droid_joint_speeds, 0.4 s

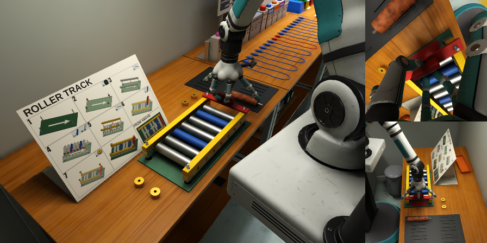R joints 21 31 115 0 35 -125, 504 -173 98, 0 0 -100, -23 97 0, 33, tips 0 -24 146, 112 -36 129, 14 20 146, -14 20 147, -112 -37 129. Torso joints 780. Base. Camera -41 501 662, 60 -50 -63, -65 -76 -1

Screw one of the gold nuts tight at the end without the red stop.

[-0.17, -0.23, 0.13, 0.00, 0.10, 0.17, 0.79, 0.000, 0.000, 0.000, 0.000, 0.000, 0.000, 0.000, 0.000, 0.000, 0.000, 0.000, 0.000, 0.000, 0.000, 0.000, 0.000, 0.000, 0.000, 0.000]
